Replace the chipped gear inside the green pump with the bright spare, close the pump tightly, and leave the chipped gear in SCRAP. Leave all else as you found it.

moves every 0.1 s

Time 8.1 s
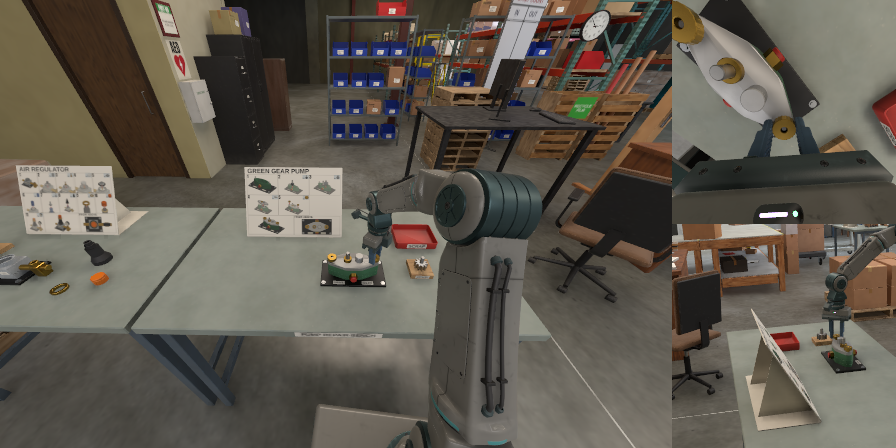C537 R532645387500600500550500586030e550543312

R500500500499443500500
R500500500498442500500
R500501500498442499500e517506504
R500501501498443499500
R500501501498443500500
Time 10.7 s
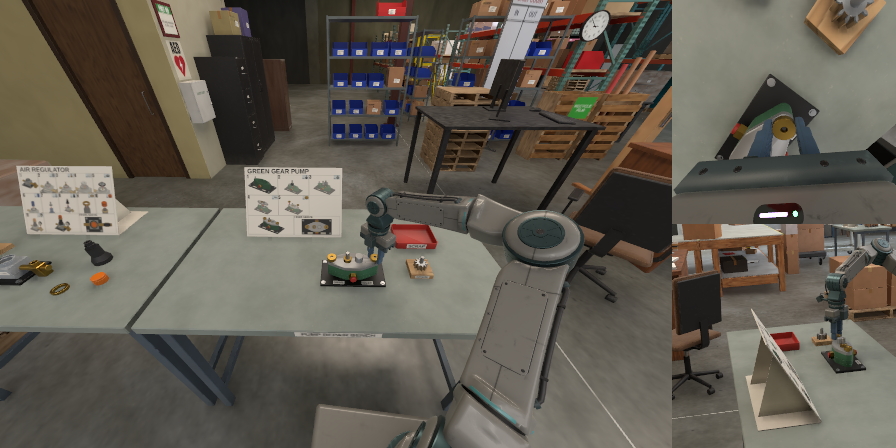C537 R533644387500600500565500424030e589567321

hold
hold
R500500500500500500500
hold
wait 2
R500500500500501500511
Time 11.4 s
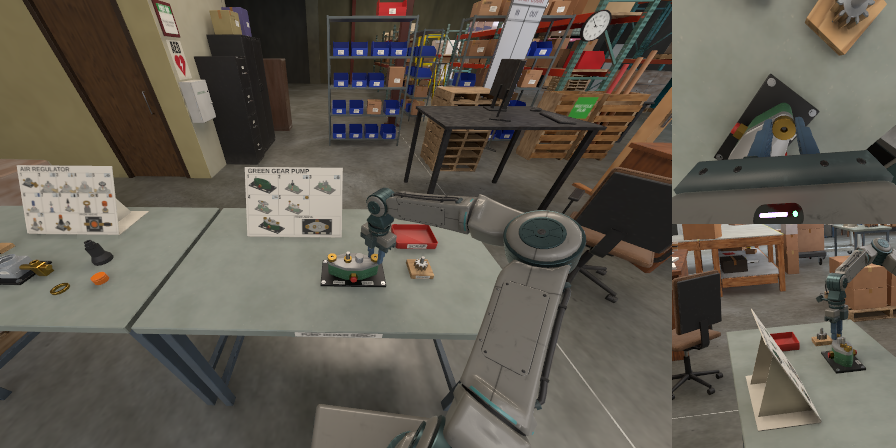C537 R533644387500600500565500424033e589567321

R498501501500502500500
R497502501500506500500
R498502501501523500500
R500501500501542501500
R500499499501551501500e488485495
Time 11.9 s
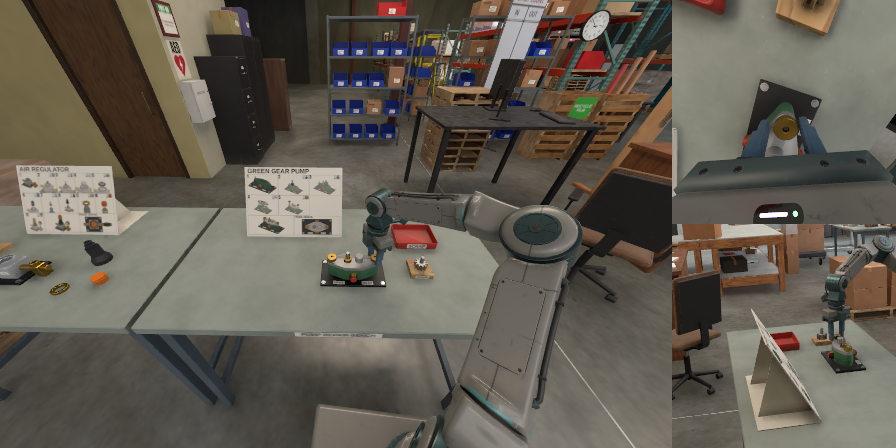C537 R532645387500600500529500404041e586564320

R500499500501553500500
R500500500501553500500
R499500500501553500500e485485495
R500499499502553501500
R500499500502553501500
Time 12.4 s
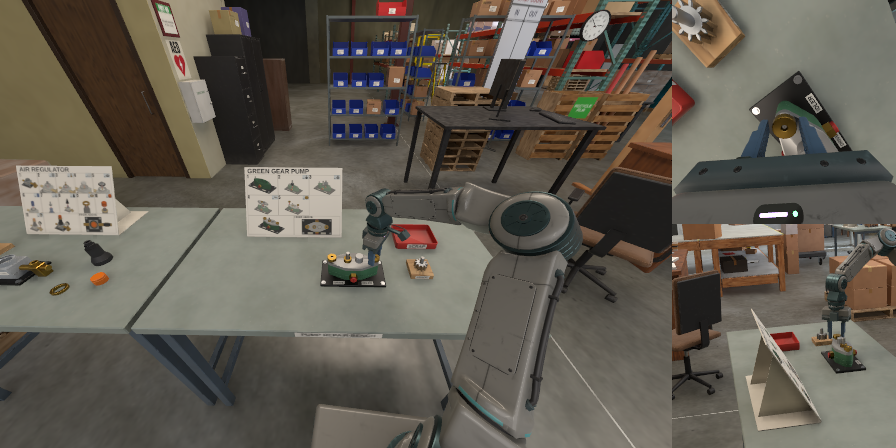C537 R532645387500600500438500422041e578556317

R500499499501553500500
R500500500501553500500e484490496
R501500500501553501500
R501500499501553501500
R500499500501553500500
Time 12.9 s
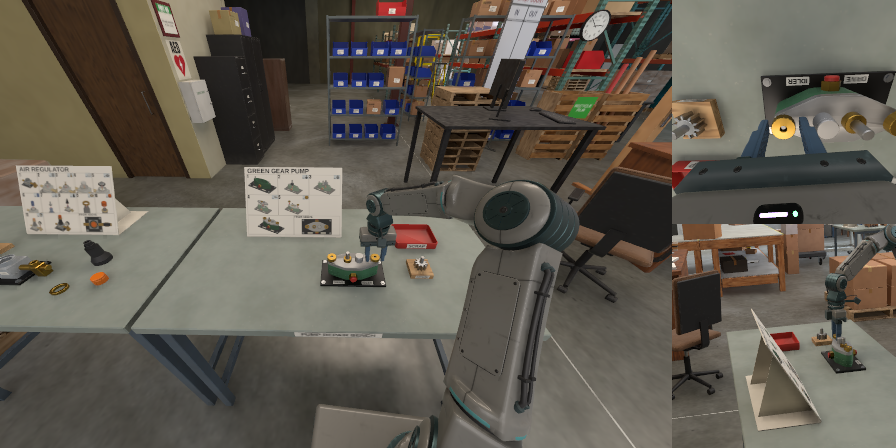C537 R532645387500600500400500507041e569550315

R499499500501553500500e484491497
R500499500502553500500
R501500499502553500500
R500499499501553500500
R501499500501553501500e486495497
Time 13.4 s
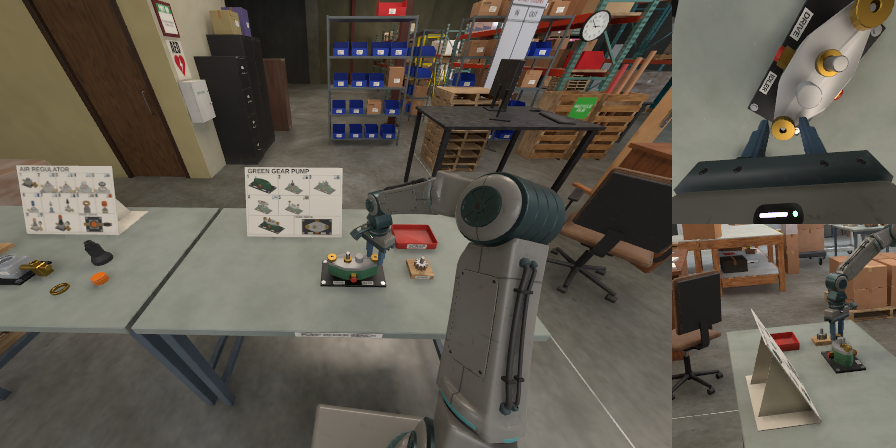C537 R532645387500600500449500586041e560545313

R501499500501553501500
R500500500501553500500
R499500500502553500500
R500500500502550500483e489497498
R501499499501533500500
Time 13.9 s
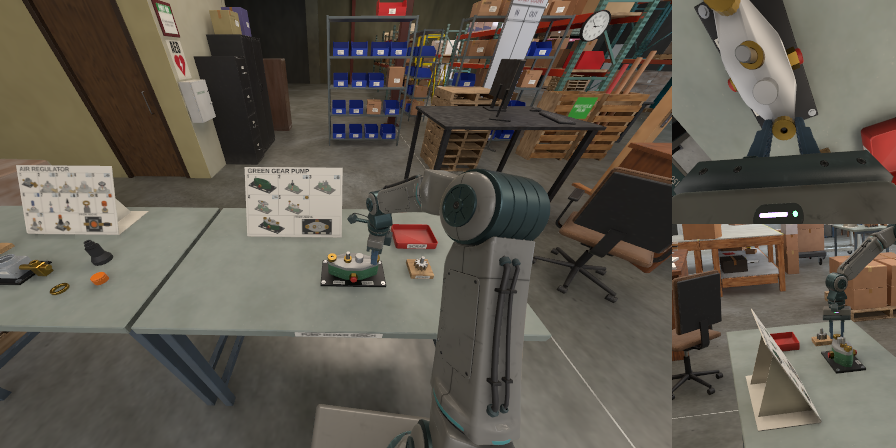C537 R532645387500600500537500593031e552543312

R501499500500510500500
R501499500500481500500
R501499500499457500500
R501499500499445500490
R501500501498444499500e517505503
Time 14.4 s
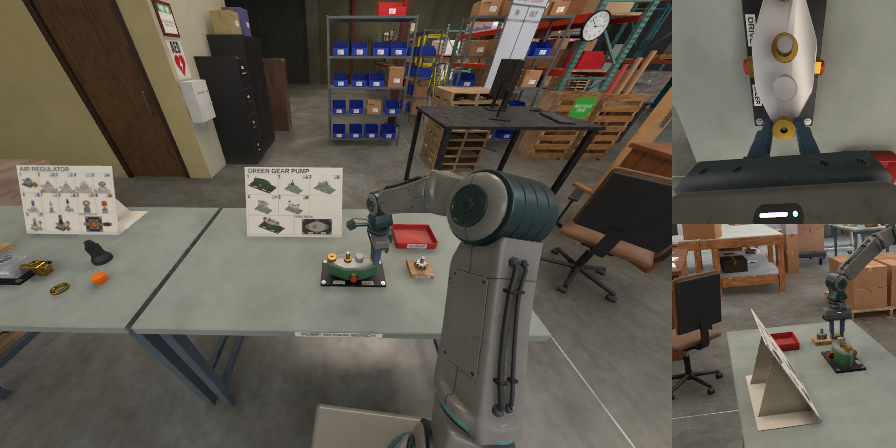C537 R532645387500600501483499598030e555544312

R501500501498444499500
R500500501498443500500
R500500501499443500500e518508504
R500500502499443499500
R500500502499443499500
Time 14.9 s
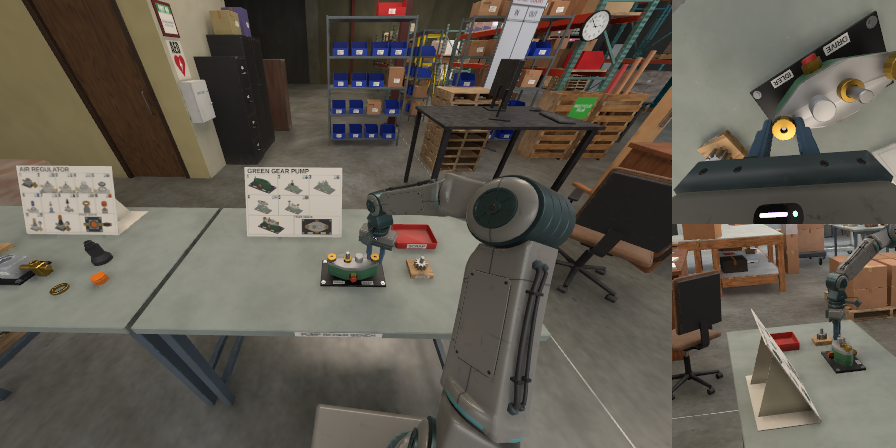C537 R532645387500600500407500537030e564547314

R499500502499443499500e519511506
R499500502499443499500
R499501502499443499500
R498501502499444499500e518514506
R498501502499444499500
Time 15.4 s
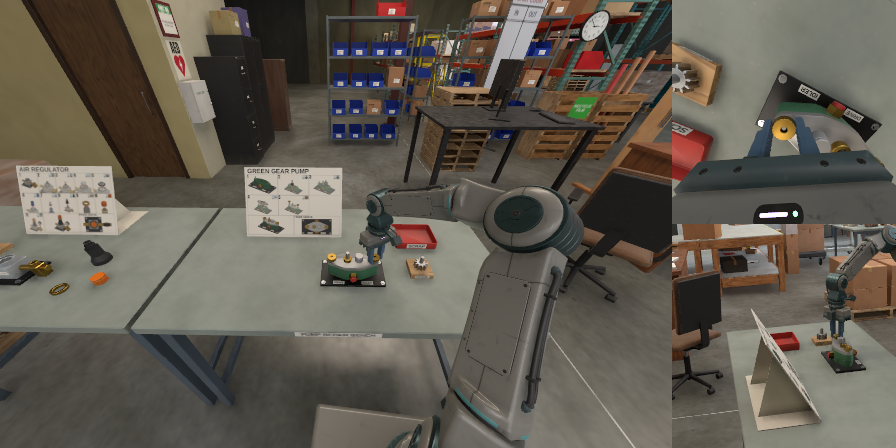C537 R532645387500600500419500441030e574552316

R498501502499443500500
R498501502499443500500e518516507
R497501502499443500500
R497501502498443500500
R497501502498443500500e517520508
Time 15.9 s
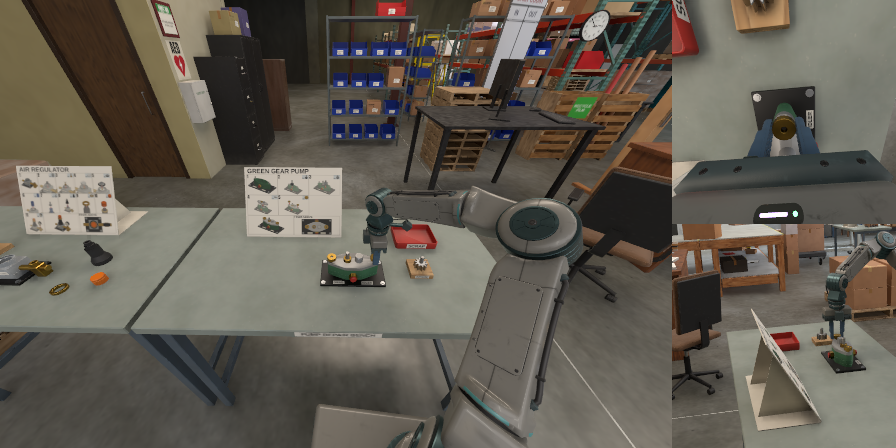C537 R533644387501600500508500400030e582560319

R497502502498443500500
R497502502498443500500e516522508
R497501502498447500500
R497501502499466501500
R497501502499486501500
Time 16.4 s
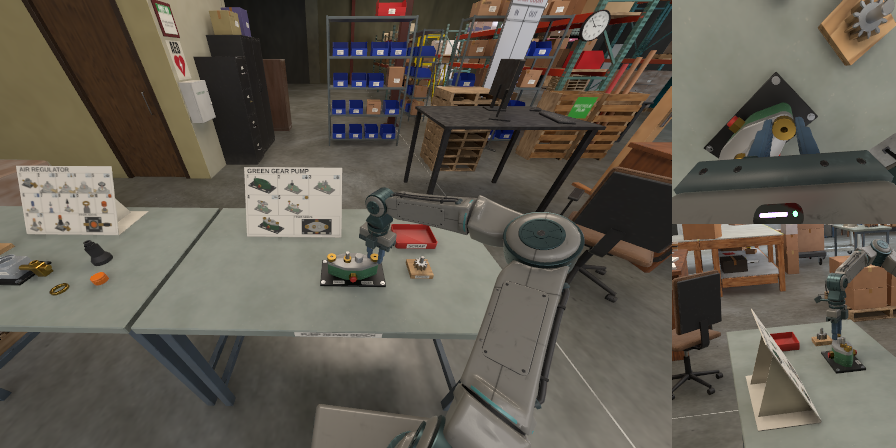C537 R533644387500600500577500437030e589568321

hold
hold
R500500501500500500500
hold
hold
R499500501
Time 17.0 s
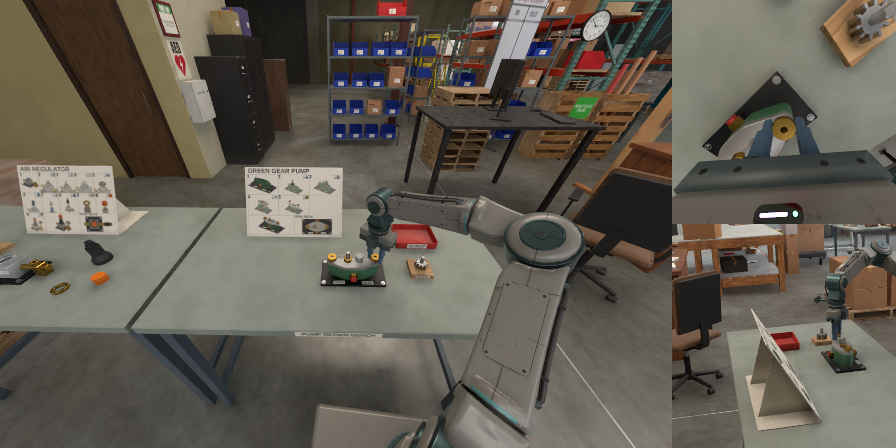C537 R533644387500600500578500437030e590569321

R500500500
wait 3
R500500500500500500511
R499501501500501500500
R498501502500505500500
R498501501501523500500
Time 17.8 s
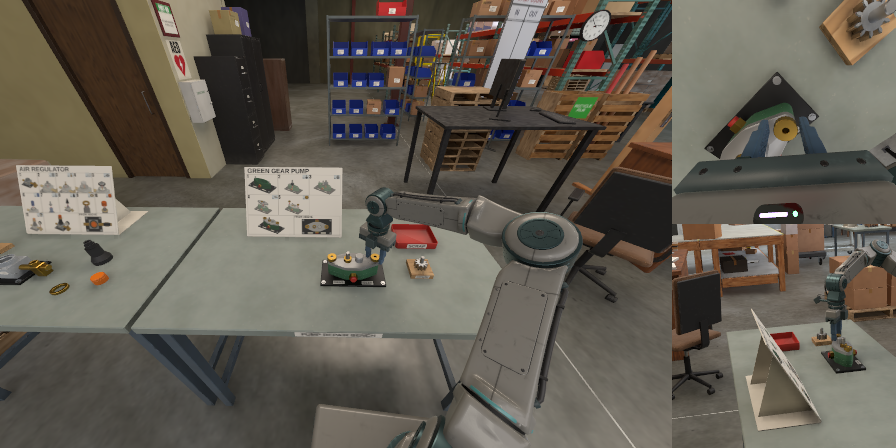C537 R532645387500600500574500433041e589568322

R499500500502542500500
R500499499502551500500e488484495
R499499500501552501500
R499500500501553501500
R500500500501553501500
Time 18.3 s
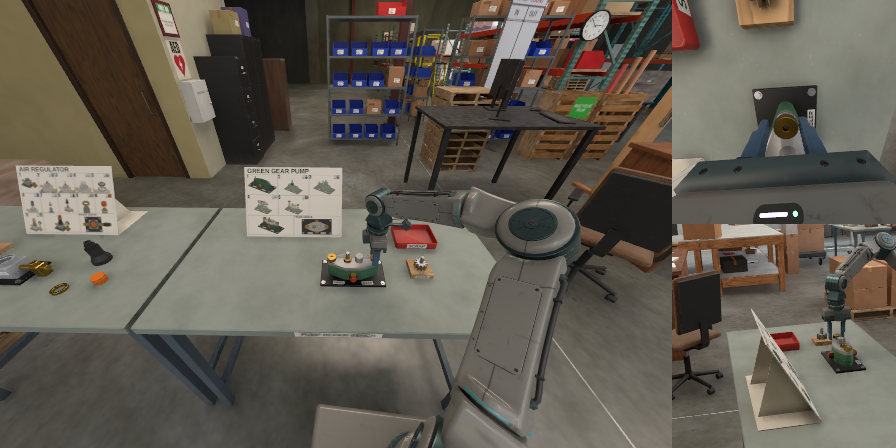C537 R532645387500600500501500400041e582560319

R500500499501553500500e485486494
R501500499501553500500
R500499500501553500500
R500498500502553500500
R500499500502553501500e485488495
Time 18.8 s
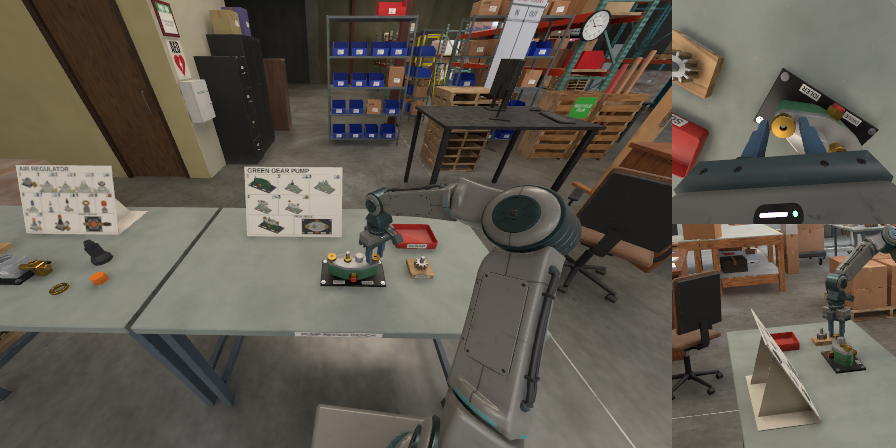C537 R532644387500600500413501451041e573552316

R501500499501553501500
R501500499501553501500
R500499500501553500500
R500499500501553500500e484492497
R500500500501553500500
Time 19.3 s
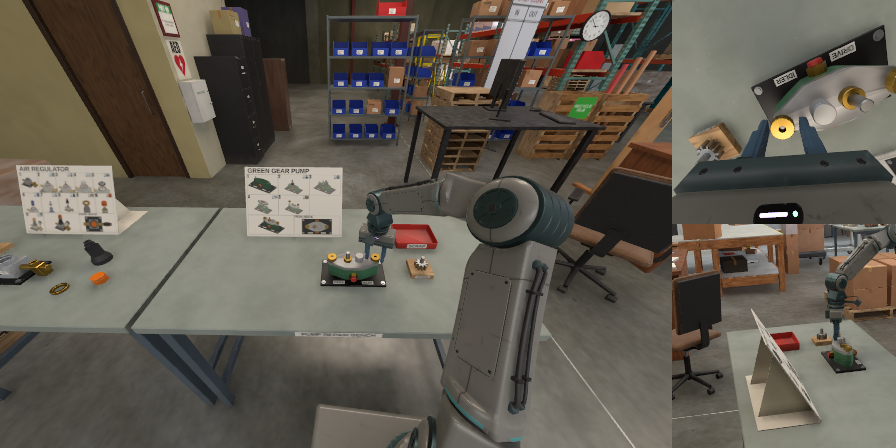C537 R532645387500600500410500544041e565547314

R500500500501553500500
R500499499502553500500
R500499500502553500500e487494497
R500500499501553501500
R500500500501553501500
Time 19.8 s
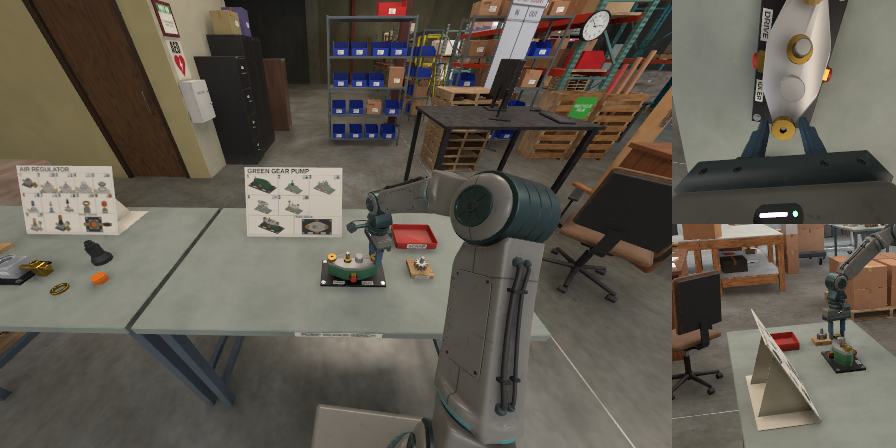C537 R532645387500600500485500599041e557544313

R501499500501550500483
R500499500501533500500
R500500501501510500500
R500500500500481500500
R500500500499457500491e514504502
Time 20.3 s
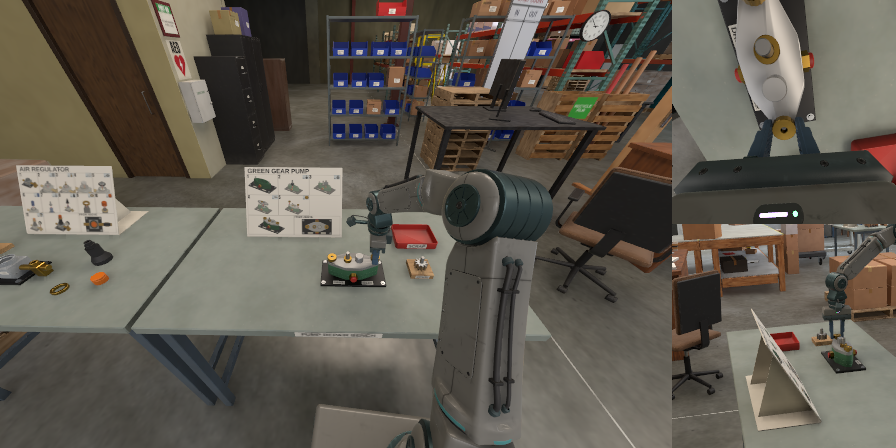C537 R532645387500600500504500600030e553543312

R500500501499445499500
R500500501499443499500
R500500501498444500500e518507504
R500501501498444500500
R500501502498443499500
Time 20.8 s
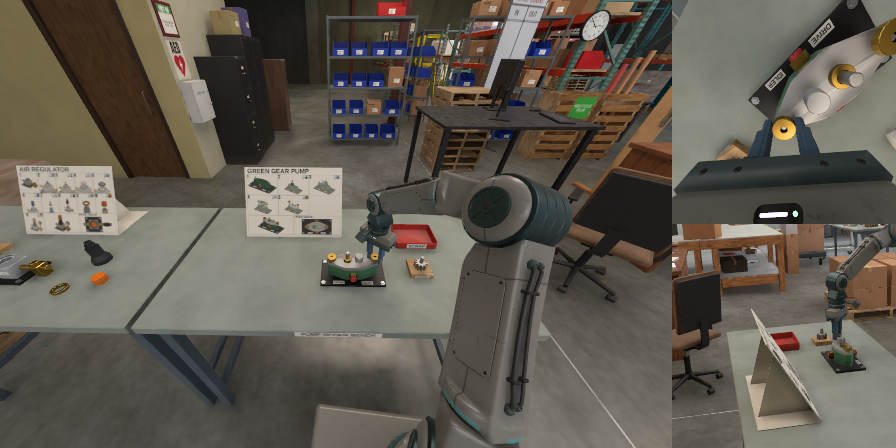C537 R532645387499600500417499556030e562546313

R500501502499443499500e518510505
R499501502499444499500
R499501502499444499500e519512506
R499501502499443499500
R499501502499443499500
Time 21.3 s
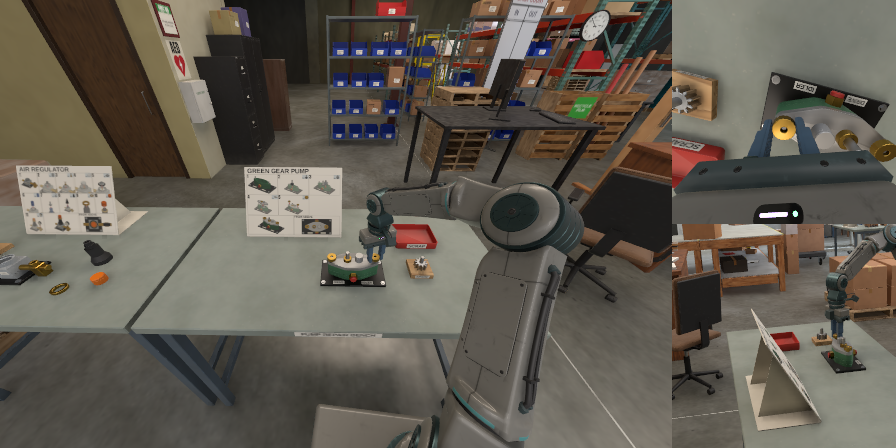C537 R532644387500600500405500468030e571551315

R498501503499443499500e518515507
R498502503499443499500
R498502503499443500500
R497502502499444500500e518517507
R497502502498444500500
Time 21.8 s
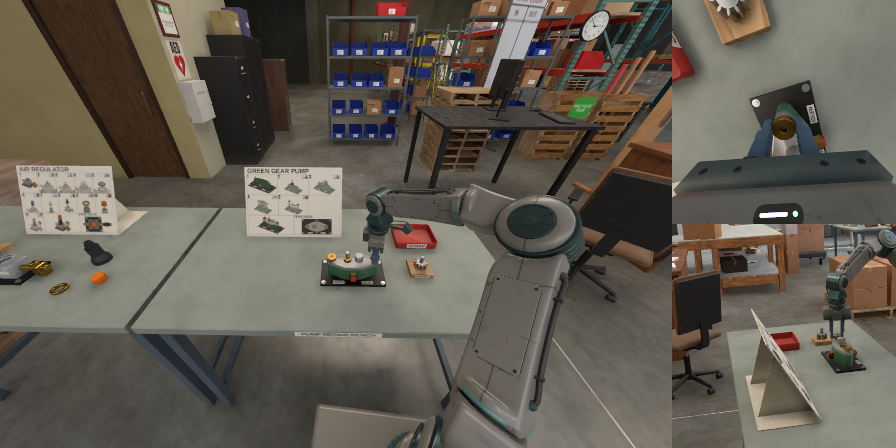C537 R533644387501600500487500401030e580558318

R497502502498443500500
R497502502498443500500e517520508
R497502502498443500500
R497502502498443500500
R497502502498447500500e512520507
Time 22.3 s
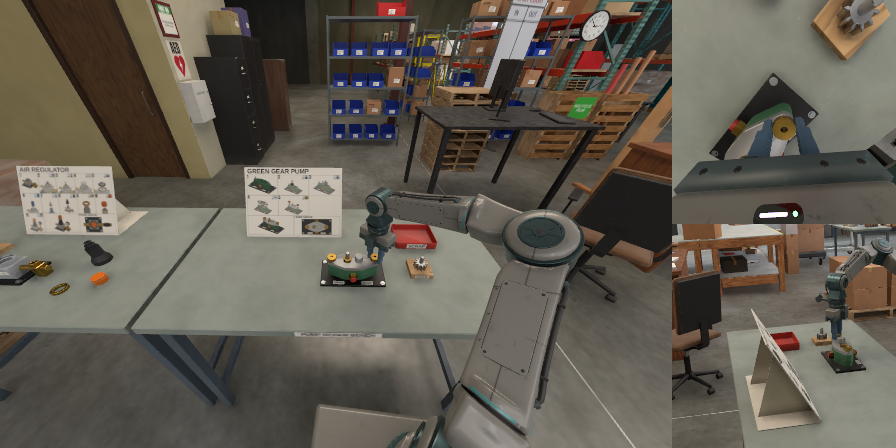C537 R533644387501600500571500429030e588567321

R497502502499466500500
hold
R497502502500497500500
hold
hold
R499500501
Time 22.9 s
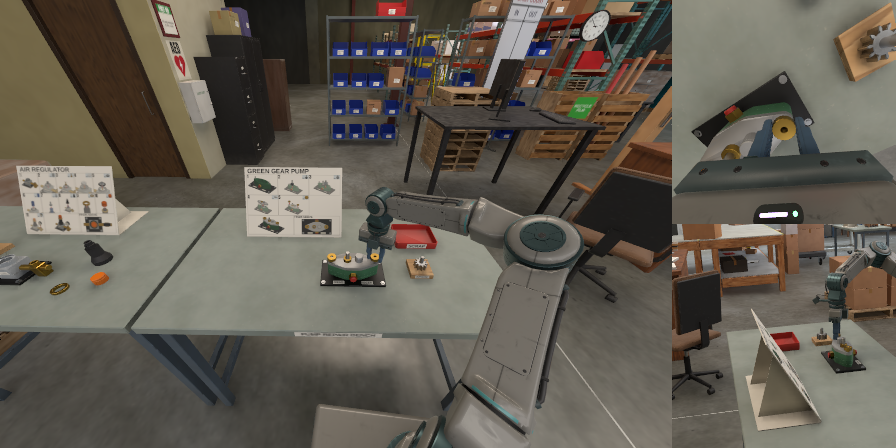C537 R533644387500600500589500454030e590570322

hold
hold
hold
R500500500
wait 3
R499500500500500500511
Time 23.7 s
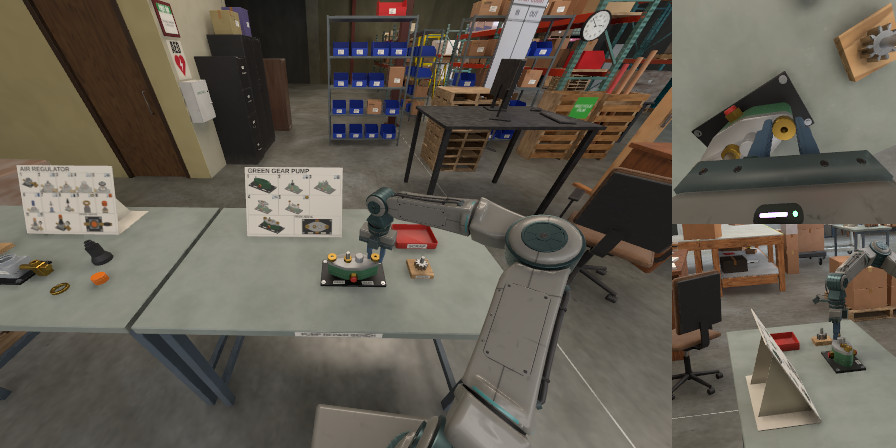C537 R533644387500600500589500454030e591570321

R498501501500501500500
R497502502500506500500
R498501501500523501500
R500500500501541501500
R501499499501551500500e489484495
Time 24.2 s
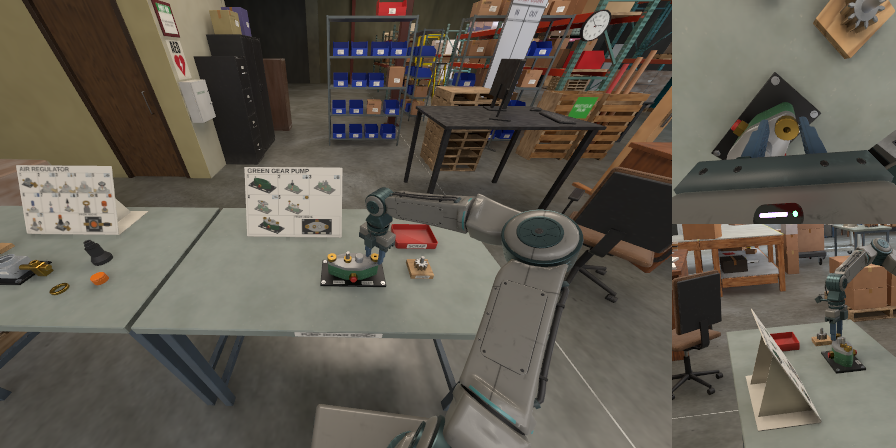C537 R532644387500600500563500422041e588567321

R500500499501553500500
R500500500501553501500
R500499500502553501500e486484494
R501499500501554500500
R501500499501553500500
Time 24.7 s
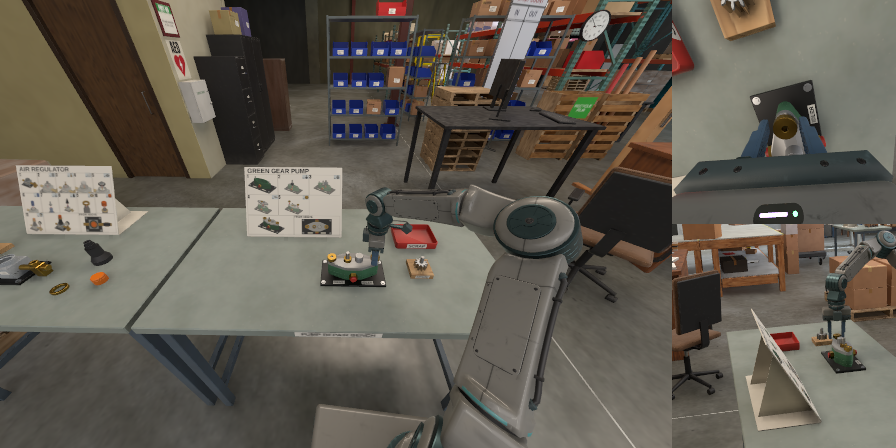C537 R532645387500600500481500402041e581559318

R500500500501553500500e484486495
R500499499502553501500
R500499500501553501500
R500499500501553500500
R500500500501553500500e484490496
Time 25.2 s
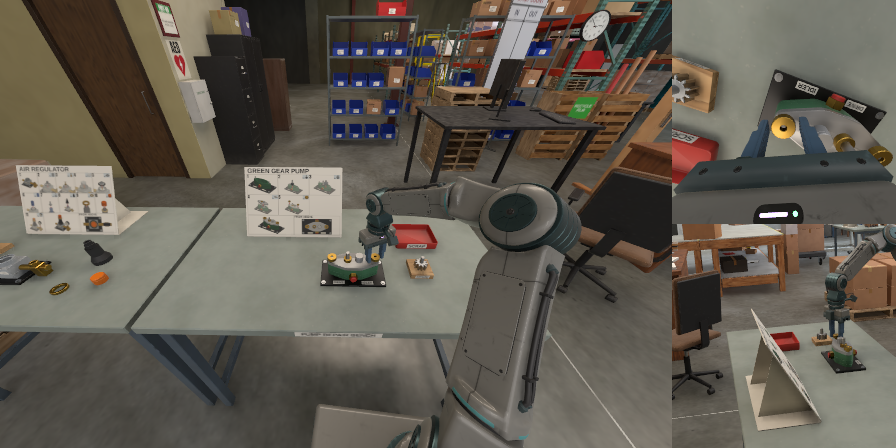C537 R532644387500600500405500469041e572551316

R500500500501553500500
R501499500502553501500
R500499500502553500500
R500499499501553500500e485493497
R500500500501553501500
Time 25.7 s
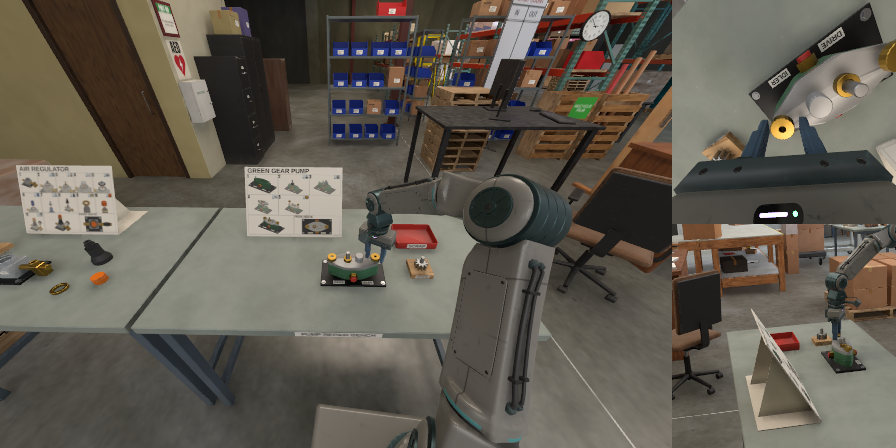C537 R532644387500600500420500560041e563546314

R501500500501553501500
R500499499501553500500
R499499499501553500500
R500500500501550500483e488496498
R500500500501533500500
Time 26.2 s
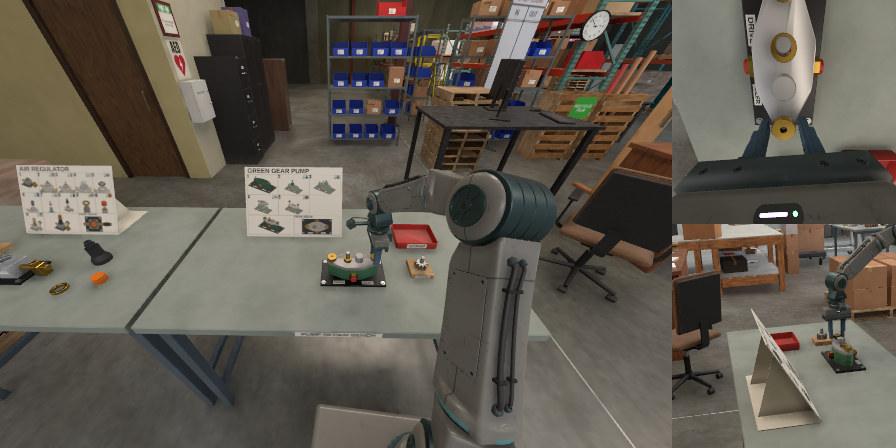C537 R532644387500600499500501600030e555544312

R500500500501510500500
R500500501500480500500
R500500501500457500500
R500500501499446500492e517505502
R500500501499443500500
